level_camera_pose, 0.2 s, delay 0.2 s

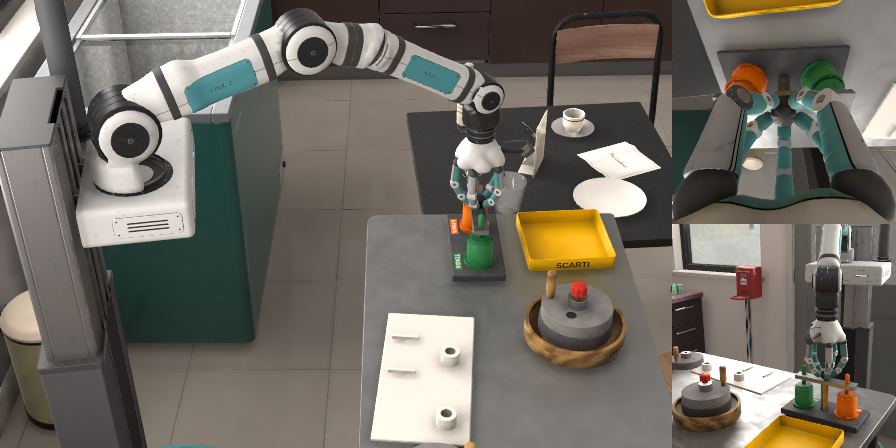R 254 1201 1818, 0 100 0, -85 0 -53, 26, tips 0 -23 146, 20 -6 147, 12 17 146, -11 16 147, -20 -6 147. Base. Camera 1340, -2 57 82, 100 4 0
R564800704500600500415500447026t500500500i500500500m500500500r500500500l500500500 B500500500

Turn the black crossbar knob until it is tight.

R564800704500600500421500439031t500496499i504499499m503503499r498503499l496499499
